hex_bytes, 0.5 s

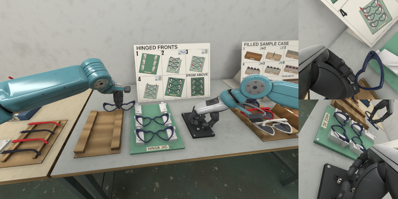R 203 364 313, 0 100 0, -95 0 31, 4, tips 18 33 106, 18 61 108, 6 44 75. L -138 334 412, 0 100 0, 1 0 -100, 6, tips 16 -35 124, 21 -54 124, 4 -57 125. Base. Camera 394, 0 60 80, 100 0 0

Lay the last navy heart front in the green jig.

800800800800800800F3D800800800800800800800800800DD0729835800800800FFF800800800800800800800800800800800800
